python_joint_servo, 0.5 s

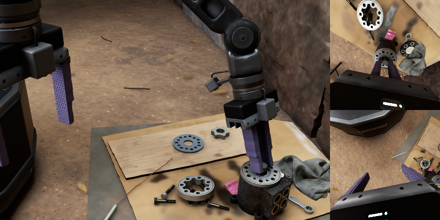R joints -32 49 -7 103 -20 39 44, 461 20 299, 0 0 -100, 0 100 0, 110. L joints 23 83 -8 40 6 34 -47, 695 368 113, 32 -10 -94, 30 95 0, 22. Torso joints 46. Camera 855 -278 601, -45 74 -50, 85 52 1
right.servo_j([-0.557, 0.861, -0.126, 1.798, -0.350, 0.677, 0.761])
right.gripper.move(0.110)
left.servo_j([0.394, 1.453, -0.148, 0.698, 0.104, 0.596, -0.819])
left.gripper.move(0.022)
torso.move(0.046)

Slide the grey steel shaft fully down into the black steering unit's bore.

right.servo_j([-0.556, 0.862, -0.126, 1.798, -0.350, 0.678, 0.761])
left.servo_j([0.396, 1.458, -0.146, 0.691, 0.104, 0.600, -0.820])
left.gripper.move(0.033)
